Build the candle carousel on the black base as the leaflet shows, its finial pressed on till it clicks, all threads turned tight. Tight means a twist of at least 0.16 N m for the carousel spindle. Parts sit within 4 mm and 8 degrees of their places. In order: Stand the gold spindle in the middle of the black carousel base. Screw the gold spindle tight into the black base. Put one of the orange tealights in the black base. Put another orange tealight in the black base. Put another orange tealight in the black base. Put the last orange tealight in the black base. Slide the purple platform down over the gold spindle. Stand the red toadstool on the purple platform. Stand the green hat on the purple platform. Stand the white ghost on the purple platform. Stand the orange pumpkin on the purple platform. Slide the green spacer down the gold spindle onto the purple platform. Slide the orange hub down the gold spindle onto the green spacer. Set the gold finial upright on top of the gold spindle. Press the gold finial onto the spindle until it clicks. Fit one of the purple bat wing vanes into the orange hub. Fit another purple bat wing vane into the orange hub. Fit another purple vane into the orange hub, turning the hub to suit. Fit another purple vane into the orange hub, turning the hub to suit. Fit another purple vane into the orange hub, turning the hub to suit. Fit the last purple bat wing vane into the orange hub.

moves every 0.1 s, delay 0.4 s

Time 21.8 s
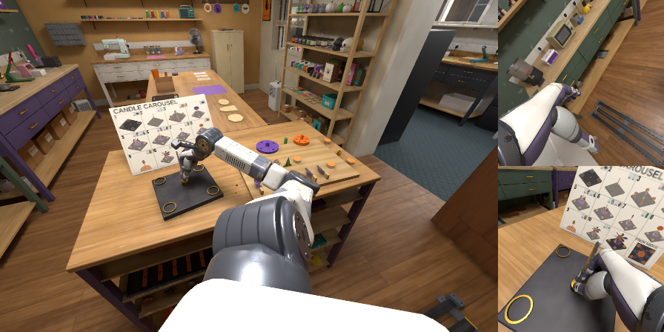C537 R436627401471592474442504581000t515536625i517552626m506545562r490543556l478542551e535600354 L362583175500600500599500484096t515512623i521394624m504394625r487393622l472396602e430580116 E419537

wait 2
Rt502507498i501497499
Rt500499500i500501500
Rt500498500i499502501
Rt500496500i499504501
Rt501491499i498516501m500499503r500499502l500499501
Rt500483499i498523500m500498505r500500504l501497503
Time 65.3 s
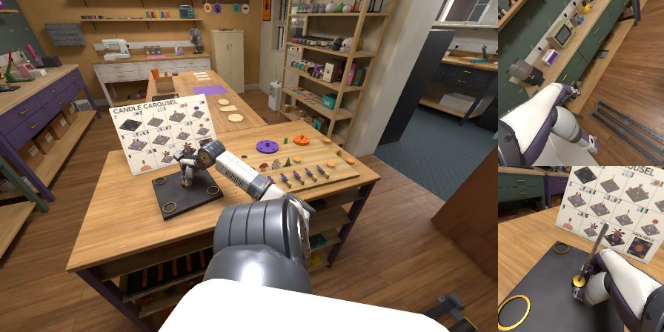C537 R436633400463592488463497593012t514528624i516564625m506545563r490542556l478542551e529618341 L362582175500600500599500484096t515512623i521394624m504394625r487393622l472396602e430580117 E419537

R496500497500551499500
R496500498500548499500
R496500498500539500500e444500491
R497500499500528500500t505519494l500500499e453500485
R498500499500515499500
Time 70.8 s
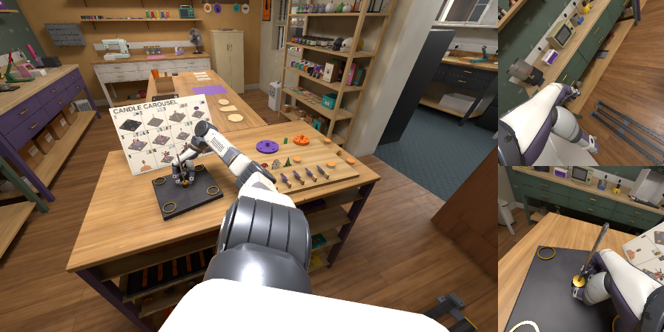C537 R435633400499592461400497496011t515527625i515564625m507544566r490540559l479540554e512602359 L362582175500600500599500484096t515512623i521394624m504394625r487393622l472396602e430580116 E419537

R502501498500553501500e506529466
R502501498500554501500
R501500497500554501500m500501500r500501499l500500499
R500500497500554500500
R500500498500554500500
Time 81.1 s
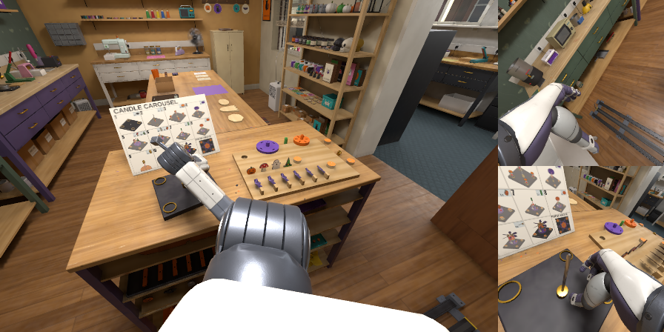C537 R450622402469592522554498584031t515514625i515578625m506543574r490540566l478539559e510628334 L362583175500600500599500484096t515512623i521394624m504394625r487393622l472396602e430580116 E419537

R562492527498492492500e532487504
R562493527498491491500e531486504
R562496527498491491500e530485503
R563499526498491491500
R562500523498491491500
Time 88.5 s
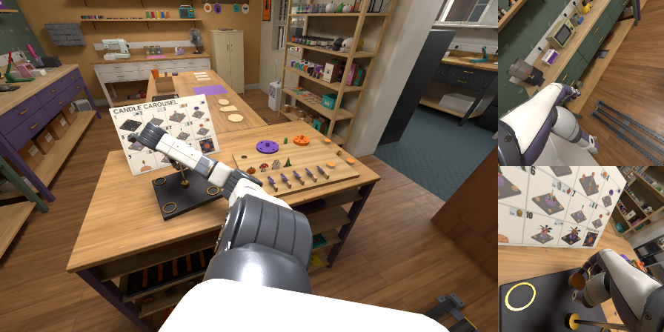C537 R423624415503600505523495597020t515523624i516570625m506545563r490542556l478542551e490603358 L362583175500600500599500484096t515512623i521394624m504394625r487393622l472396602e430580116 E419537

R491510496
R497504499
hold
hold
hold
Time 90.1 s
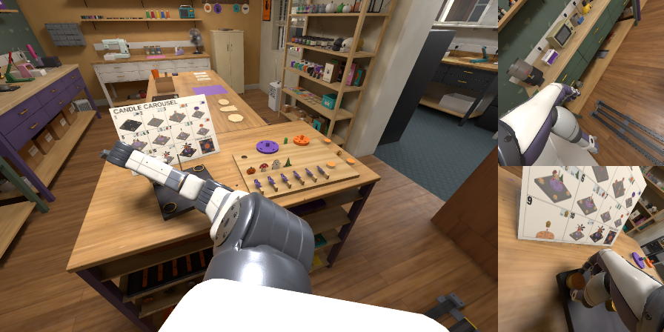C537 R407633407503600504523495597020t516523624i516570625m506545563r490543556l478542550e476606351 L362583175500600500599500484096t515512623i521394624m504394625r487393622l472396602e430580116 E419537

Rt500503500i500497500
Rt500499500i500501500
Rt500497500i501503500
Rt500495500i500505500
Rt499494500i500506500m500499505r500498504l500498504
Rt499494500m500500506l500499503
Rt499497500m500501507r500498507l501498506
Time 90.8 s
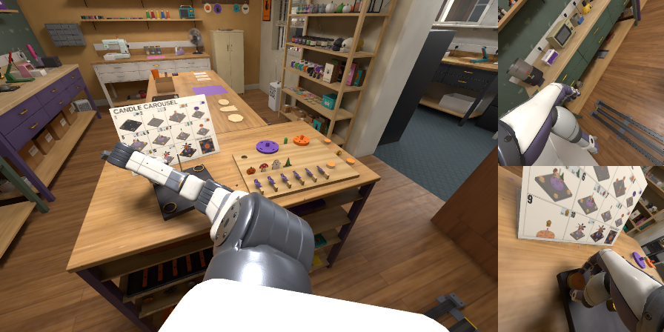C537 R407634407503600504523495597021t516521624i515572625m506545563r490543556l478542550e476606351 L362583175500600500599500484096t515512623i521394624m504394625r487393622l472396602e430580117 E419537

R500498500m500500506l501499503
R500491500m500499505r500500504l500500502
R499482500t500501500r500500502l500500502
R499474500r500500502
R500471500m500500501r500500502
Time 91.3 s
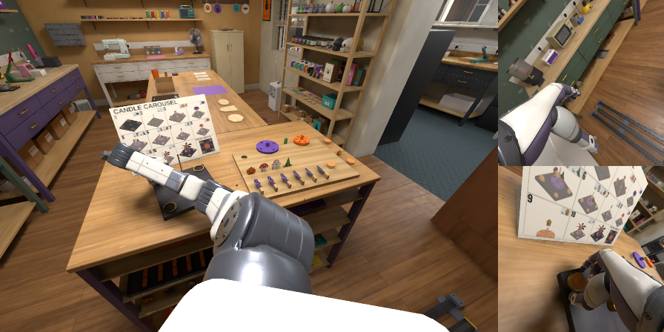C537 R407634407503600504523495597031t515515624i515578625m506545570r490541561l478540555e476606351 L362583175500600500599500484096t515512623i521394624m504394625r487393622l472396602e430580116 E419537

R500473500l500500502
R500478500
R500487500l501500501
R500494500
hold
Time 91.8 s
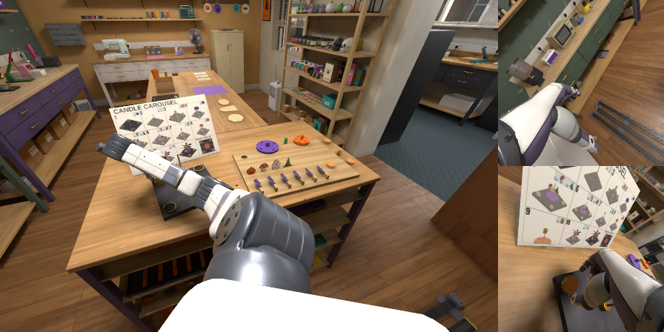C537 R407623407503600504523495597030t515515624i515578625m506543574r490540565l478539558e474602353 L362583175500600500599500484096t515512623i521394624m504394625r487393622l472396602e430580116 E419537

hold
hold
B498499500
B491495500
B481490500
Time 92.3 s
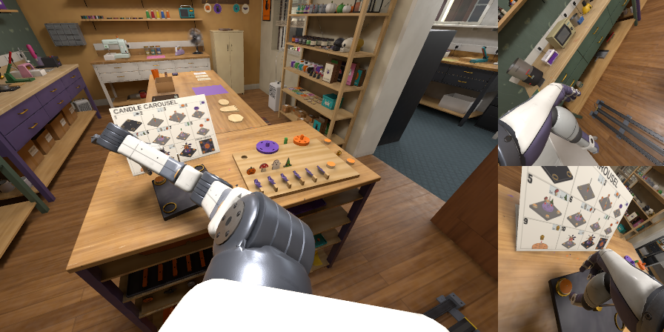C537 R407619407503600504523495597030t515515624i515578625m506543574r490541566l479539559e473601354 L362583175500600500599500484096t515512623i521394624m504394625r487393622l472396602e430580116 E419537

B471484499
B463479499
R503500502 B456475499
B450472499
B446470499
B444468499
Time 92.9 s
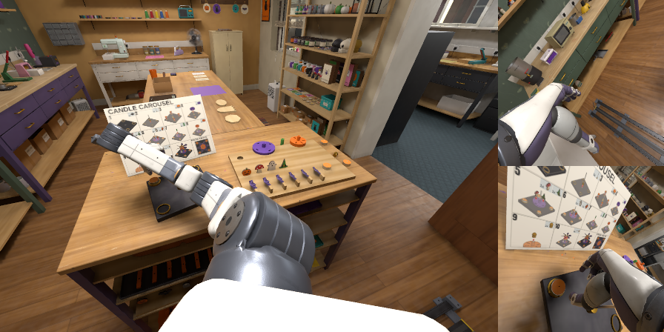C537 R407619407503600504523495597030t515515624i515578625m506543574r490541566l479539559e477601355 L363583175500600500599500484096t515512623i521394624m504394625r487393622l472396602e433580118 E419537

B443467499
B444468499
B445469499
B450472499
B456475499
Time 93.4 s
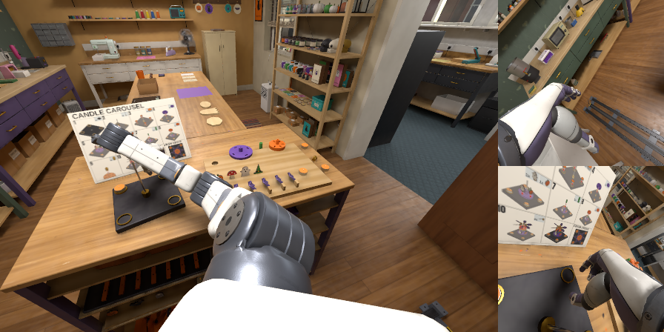C537 R407618407503600504523495597030t515515624i515578625m506543574r490541566l479539559e477601355 L362583175500600500599500484096t515512623i521394624m504394625r487393622l472396602e433580118 E419537

B464479500
B472484500
B480489500
B490494500
hold
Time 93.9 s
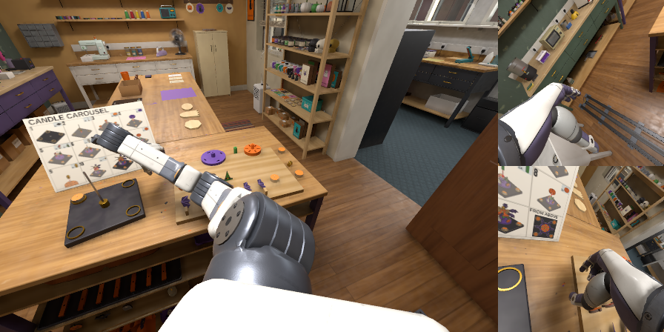C537 R407618407503600504523495597030t515515624i515578625m506543574r490541566l479539559e474601354 L362582175500600500599500484096t515512623i521394624m504394625r487393622l472396602e431580117 E419537

hold
hold
hold
hold
R515498500t500499500 B500500500
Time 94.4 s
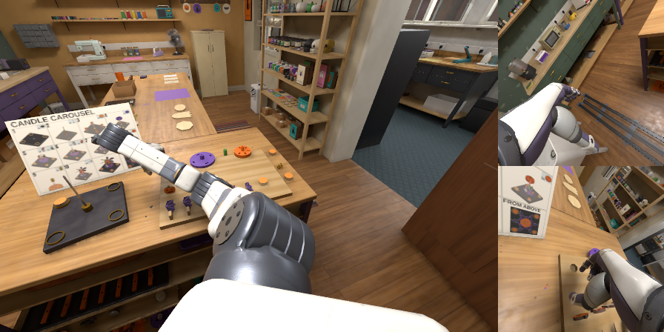C537 R407619407503600504523495597030t515515624i515578625m506543574r490541566l479539559e473601354 L362583175500600500599500484096t515512623i521394624m504394625r487393622l472396602e430580116 E419537

R528496500500499500500
R543495500500498501500
R554494500499496503500
R562495501499494504500
R563496500499492504500
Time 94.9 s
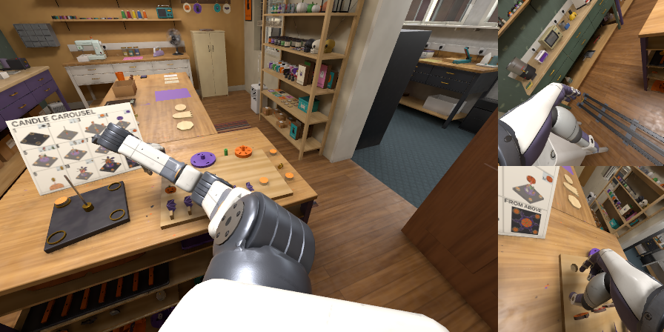C537 R410618407503600504523495597030t515515624i515578625m506543574r490541566l479539559e479602355 L362583175500600500599500484096t515512623i521394624m504394625r487393622l472396602e430580116 E419537

R563498500499490505500
R564500500499489505500
R565503500499488506500
R565504501500488507500
R565504501500488507500
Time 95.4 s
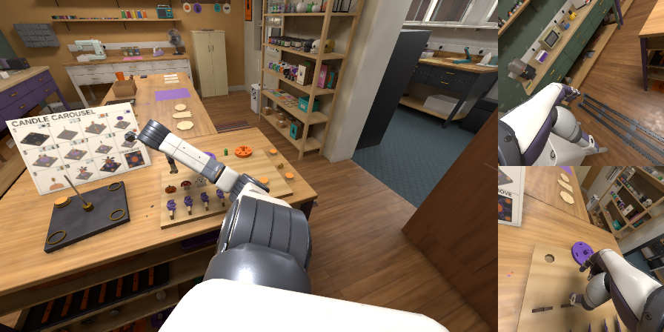C537 R438616407496600503513497599031t515515624i515578625m506543574r490541566l479539559e510608355 L362583175500600500599500484096t515512623i521394624m504394625r487393622l472396602e430580116 E419537

R566505501499487506500
R564506501499488506500e536511463
R564508501500489506500e533507465
R563510501500491505500
R561512501500493504500
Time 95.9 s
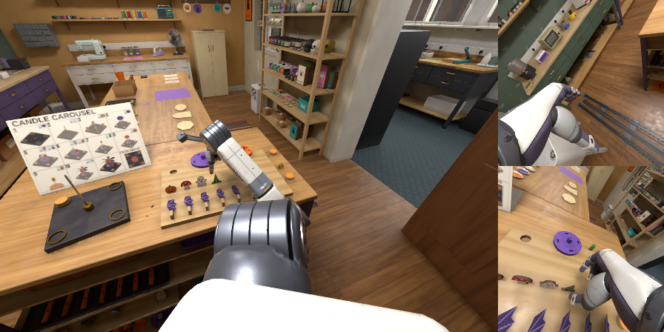C537 R471617407484599500491498600031t515515624i515578625m506543574r490541566l479539559e534619337 L362583175500600500599500484096t515512623i521394624m504394625r487393622l472396602e430580116 E419537

R555513501499495503500
R549513500499497502500
R538511500500498501500
R529509500
R515505500
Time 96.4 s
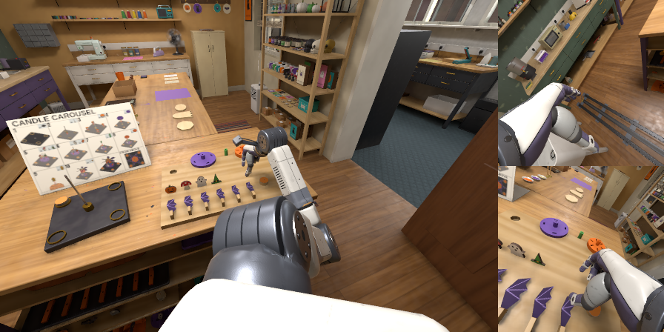C537 R503622407475597496475497597031t515515624i515578625m506543574r490541566l479539559e548622321 L362583175500600500599500484096t515512623i521394624m504394625r487393622l472396602e430580116 E419537

hold
R500500500
hold
hold
R498507500499500500500
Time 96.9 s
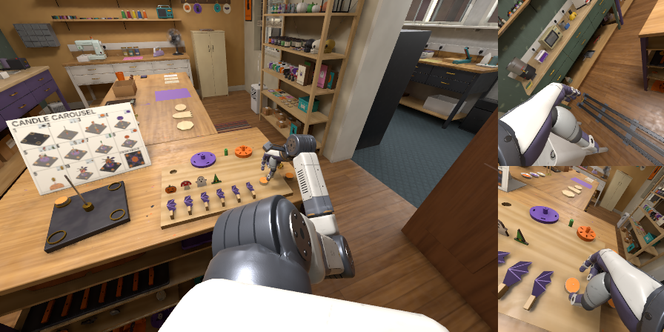C537 R518626407474596495472497596031t515515624i515578625m506543574r490541566l479539559e551621317 L362583175500600500599500484096t515512623i521394624m504394625r487393622l472396602e430580116 E419537

R497515501
R497519501498500499500
R497517500
R498513500
R499510500
R499505500
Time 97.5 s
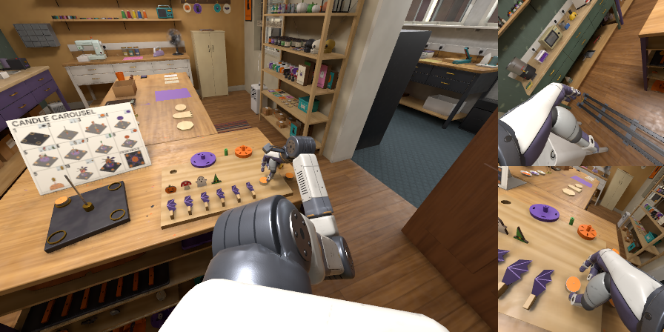C537 R517630407474596494472498596031t515515624i515578625m506543574r490541566l479539559e550622316 L362583175500600500599500484096t515512623i521394624m504394625r487393622l472396602e430580116 E419537

hold
hold
Rt500505500i500495500
hold
Rt500505500i500495500
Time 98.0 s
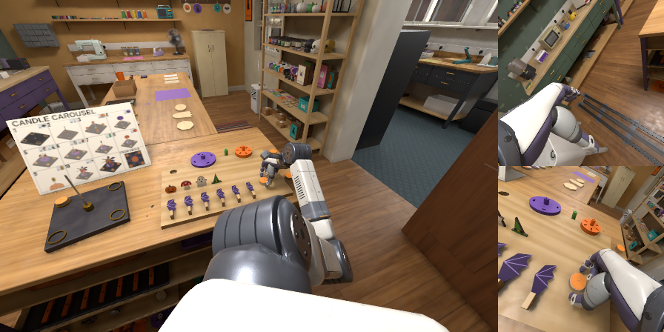C537 R516635407475597493472499596031t515515624i515578625m506543574r490541566l479539559e550623314 L362583175500600500599500484096t515512623i521394624m504394625r487393622l472396602e430580116 E419537

Rt500504500i500495500
Rt500503500i500495500
Rt500503500i500495500
Rt500501500i500498500
Rt500506499i500494499m500500499r500500499l500500499
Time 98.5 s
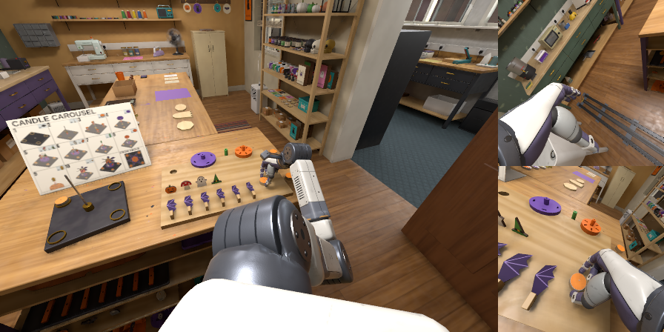C537 R516635407475597493472499596023t515520624i515573625m506543574r490541566l479539559e550623314 L362583175500600500599500484096t515512623i521394624m504394625r487393622l472396602e430580116 E419537

Rt500510498i501490497m500500497r500500497l500500497
Rt500511498i501489497
Rt500513498i501488497m500500497r500500497
R500496500t501513498m500500497r500500497l501501498
R500492500m500500497l501501498
R500487500m500500497r500500497l501501498
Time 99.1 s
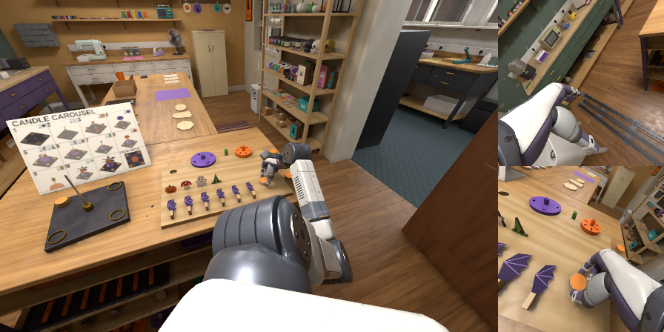C537 R516635407475597493472499596020t515521624i515569625m507543572r490540563l479540557e550623314 L362583175500600500599500484096t515512623i521394624m504394625r487393622l472396602e430580116 E419537

R500486500t501512498m500500497l500500498
R500489500m500500497r500501497l500500498
hold
Rm500500497r500501498l500501498
hold
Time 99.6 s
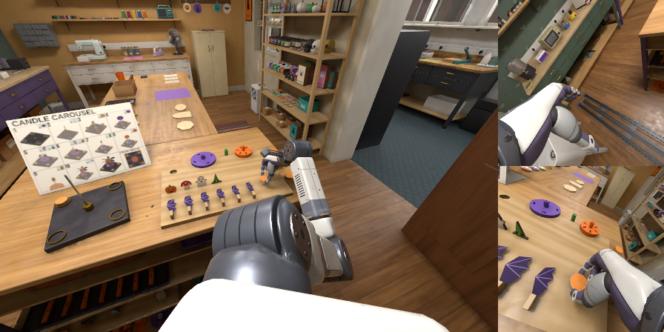C537 R516631407475597493472499596019t515522624i515569625m507544567r490540560l479541554e550622316 L362583175500600500599500484096t515512623i521394624m504394625r487393622l472396602e430580116 E419537

hold
R487496495m500501499r500501499
R473491490
R459488485
R450487482
R444488479
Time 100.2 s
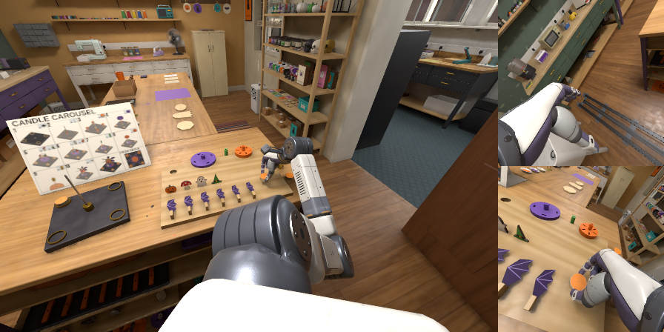C537 R516629407475597493472499596019t515522624i515569625m507544563r490541557l478541551e550622317 L362583175500600500599500484096t515512623i521394624m504394625r487393622l472396602e430580116 E419537

R441490478
R440493476
R439494476
R439495475
R440495476500499501500
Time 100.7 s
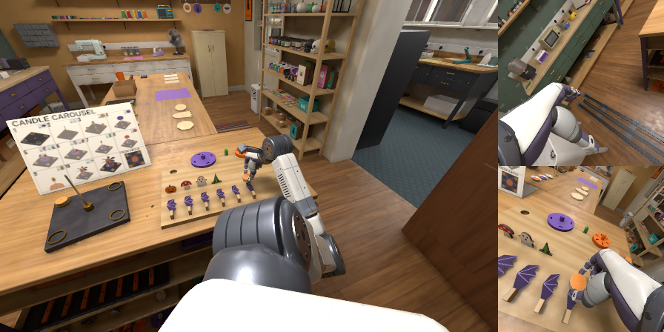C537 R493624398475597494472499596020t515522624i515569625m507544563r490542556l478541551e544625320 L362583175500600500599500484096t515512623i521394624m504394625r487393622l472396602e430580116 E419537

R439496475
R439496476t500512498m500501500r499501499
R439496476
R439497476500500501500
R439498476
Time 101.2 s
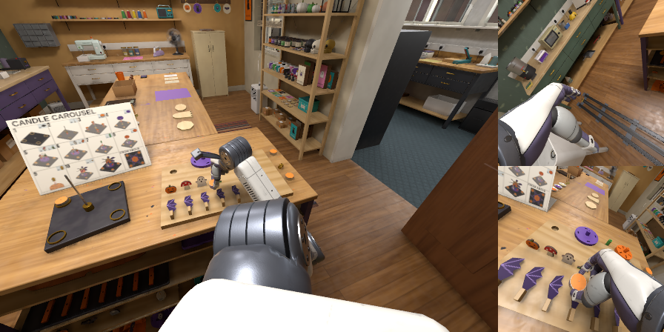C537 R462621386475597494472499596020t515522624i515569625m507544563r490542556l478541551e531627327 L362583175500600500599500484096t515512623i521394624m504394625r487393622l472396602e430580116 E419537

R440499476
R439501476
R439503477
R438505476
R440507476500500501500
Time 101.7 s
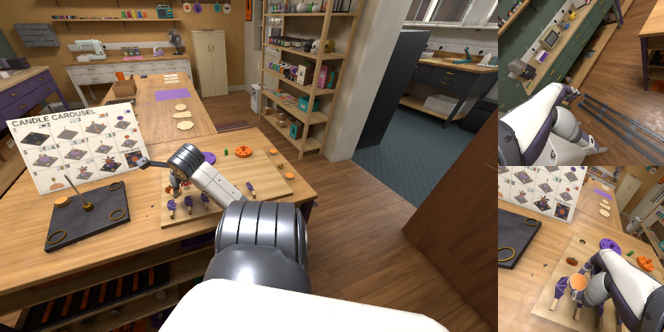C537 R430620374474596494472499596020t515522625i515569625m507545563r490543556l478542551e509626336 L362583175500600500599500484096t515512623i521394624m504394625r487393622l472396602e430580116 E419537

R440508475
R439508476
R440507476
R439507476
R439507476
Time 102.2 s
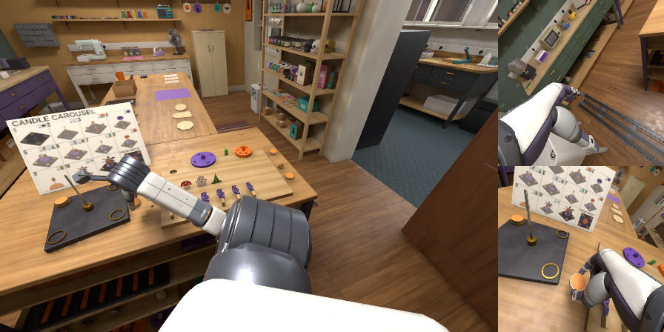C537 R399622362474596494472499596020t515522625i515569625m507545563r490543556l478542551e484625334 L362583175500600500599500484096t515512623i521394624m504394625r487393622l472396602e430580116 E419537

R441507477e457484481
R446507478
R454507482500500501500
R467511486
R481514492
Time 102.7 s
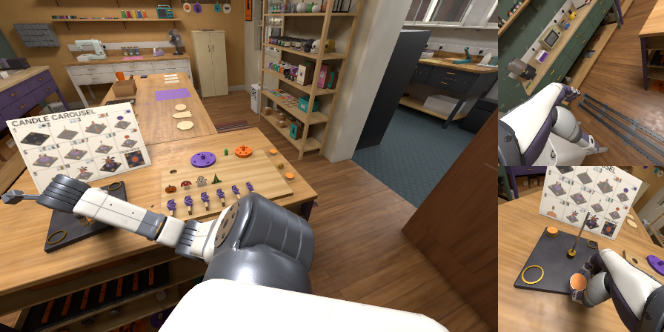C537 R368626350474596494472499596020t515522625i515569625m507545563r490543556l478542551e459619325 L362583175500600500599500484096t515512623i521394624m504394625r487393622l472396602e430580116 E419537

R492511497
R498505500500500501500
hold
Rt499512497i502489498
hold
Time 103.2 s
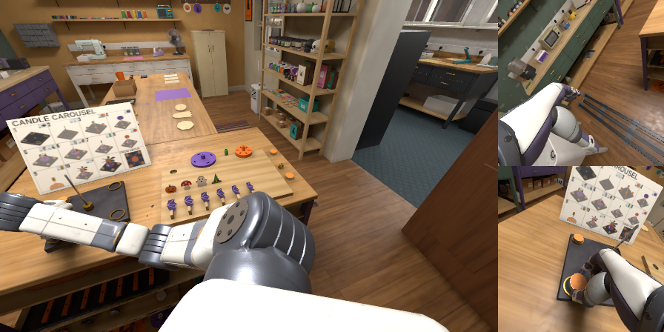C537 R350630342473596494472498596020t515522625i515569625m507545563r490543556l478542551e448613318 L362583175500600500599500484096t515512623i521394624m504394625r487393622l472396602e430580117 E419537

R500501500499500500500
R501502500496500499500
R501503499496500498500
R500503500497500499500
R500504500t502511498
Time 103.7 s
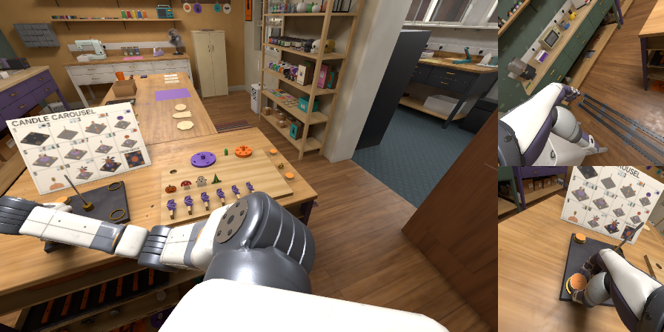C537 R350631342473596494472498596020t513522624i515570625m507545563r490543556l478542551e449614318 L362583175500600500599500484096t515512623i521394624m504394625r487393622l472396602e430580117 E419537

R500504500
R501505500
R500504500
R500503500
hold
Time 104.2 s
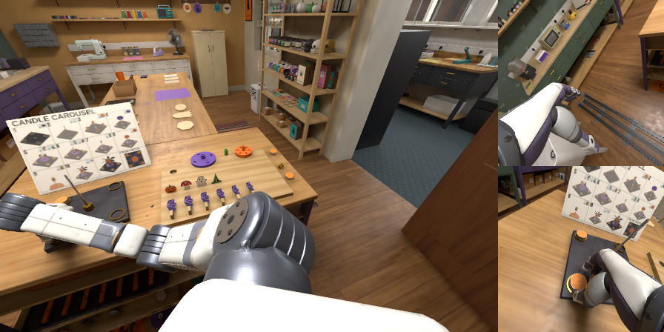C537 R350632342474596489472503596020t514522624i515570625m507545563r490543556l478542551e448614318 L362583175500600500599500484096t515512623i521394624m504394625r487393622l472396602e430580116 E419537

hold
hold
Rt501506499i501494499
Rt500501500i500500501
Rt500498500i500502500
